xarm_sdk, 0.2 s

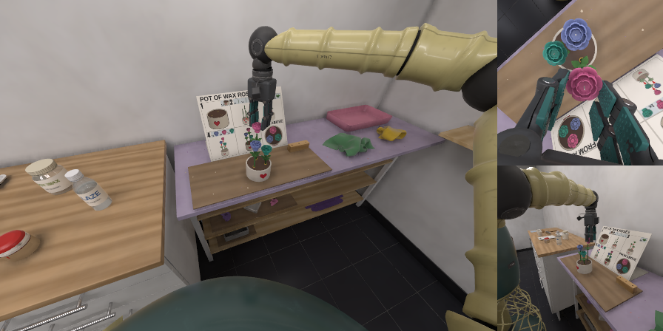R 694 120 235, -1 0 -100, 34 94 0, 38. Camera 132 20 527, 72 18 -67, 25 -97 0
arm.set_servo_cartesian([693.7, 119.9, 234.9, -179.8, -0.8, 160.2])
arm.set_gripper_position(290)

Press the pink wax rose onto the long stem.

arm.set_servo_cartesian([688.9, 119.5, 232.7, -179.8, -0.8, 160.2])
arm.set_gripper_position(185)
